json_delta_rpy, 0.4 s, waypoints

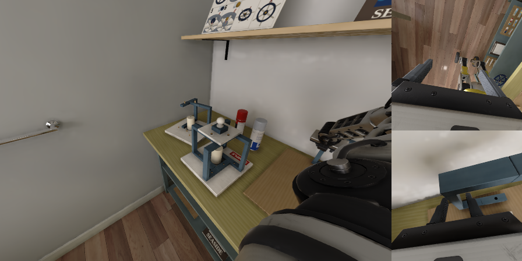R 74 -867 940, -7 -70 -71, -100 10 1, 43. L 305 263 1133, 0 0 -100, 0 -100 0, 110. Base. Head -40 33. Camera 108 -58 1362, 64 -54 -55, -65 -76 0

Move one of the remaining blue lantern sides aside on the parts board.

{"right": {"position": {"x": -0.2, "y": -6.4, "z": -6.0}, "rotation": {"roll": -0.1, "pitch": 0.0, "yaw": 0.5}}, "left": {"position": {"x": -0.1, "y": 0.1, "z": 0.0}}, "base": {"forward": 0.2, "left": 0.0, "turn_left": 0.0}}
